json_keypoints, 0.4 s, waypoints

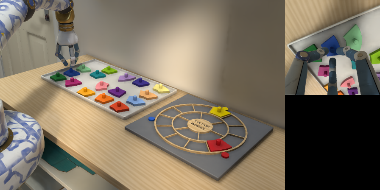R 600 377 57, 5 2 -100, 64 -77 2, 22, tips 0 -19 146, 16 10 146, -16 10 146. Base. Camera -145 -703 543, 67 59 -44, 67 -74 3
{"arm": {"points": [594.7, 374.7, 176.8, 587.0, 392.8, 56.6, 613.6, 360.7, 57.2], "thumb": [0.0, -18.9, 146.3], "index": [16.3, 9.6, 146.3], "middle": [-15.9, 9.8, 146.0]}, "base": [0.0, 0.0, 0.000]}

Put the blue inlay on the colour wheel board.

{"arm": {"points": [593.9, 373.8, 152.9, 586.2, 392.0, 32.7, 612.8, 359.7, 33.3], "thumb": [0.0, -18.2, 146.3], "index": [15.4, 9.1, 146.3], "middle": [-15.4, 9.2, 146.0]}}
